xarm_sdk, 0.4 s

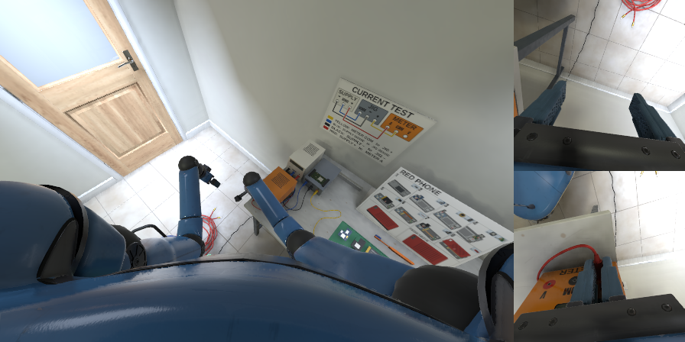R 459 58 43, 7 -5 -100, 63 78 0, 13. L 502 302 113, 23 -12 -97, 46 89 0, 94. Base. Camera 100 7 906, 52 6 -85, 12 -99 0
right.set_servo_cartesian([459.3, 57.6, 42.9, 179.9, 4.9, 140.9])
right.set_gripper_position(115)
left.set_servo_cartesian([502.3, 302.2, 112.7, 179.9, 14.9, 152.9])
left.set_gripper_position(850)
base.move(0.0, 0.0, 0.0)

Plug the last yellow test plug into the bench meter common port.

right.set_servo_cartesian([457.1, 59.4, 43.6, 180.0, 4.7, 141.1])
right.set_gripper_position(257)
left.set_servo_cartesian([501.5, 302.9, 112.9, 179.9, 14.9, 152.9])
base.move(-0.3, 0.3, 0.0)
